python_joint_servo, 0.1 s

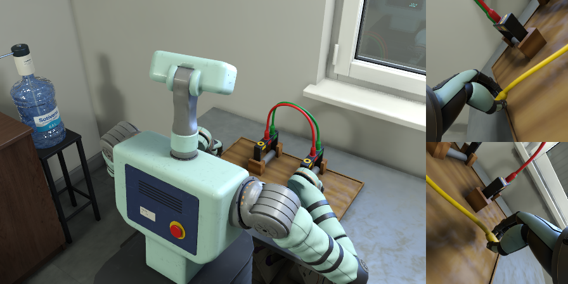R joints 26 39 -33 125 40 -104 79, 466 -186 72, 13 -11 -99, 99 6 12, 14, tips 13 27 104, 18 53 105, 3 53 105. L joints 23 38 -27 124 40 -108 80, 470 223 72, 10 13 -99, -99 -7 -11, 14, tips 12 -27 104, 18 -52 105, 3 -53 105. Torso joints 227. Base. Camera -595 -571 1092, 65 49 -58, 58 -81 -3
right.servo_j([0.461, 0.686, -0.579, 2.179, 0.703, -1.808, 1.372])
right.gripper.move(0.014)
right.move_thumb(0.013, 0.027, 0.104)
right.move_index(0.018, 0.053, 0.105)
right.move_middle(0.003, 0.053, 0.105)
left.servo_j([0.403, 0.663, -0.474, 2.167, 0.702, -1.881, 1.394])
left.gripper.move(0.014)
left.move_thumb(0.012, -0.027, 0.104)
left.move_index(0.018, -0.052, 0.105)
left.move_middle(0.003, -0.053, 0.105)
torso.move(0.227)
base.move(0.000, 0.000, 0.000)

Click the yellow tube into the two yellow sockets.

right.servo_j([0.479, 0.723, -0.472, 2.211, 0.867, -1.758, 1.388])
right.gripper.move(0.000)
right.move_thumb(0.014, 0.035, 0.102)
right.move_index(0.017, 0.046, 0.103)
right.move_middle(0.003, 0.051, 0.104)
left.servo_j([0.415, 0.682, -0.354, 2.201, 0.874, -1.837, 1.386])
left.gripper.move(0.000)
left.move_thumb(0.013, -0.035, 0.102)
left.move_index(0.017, -0.045, 0.103)
left.move_middle(0.003, -0.052, 0.104)
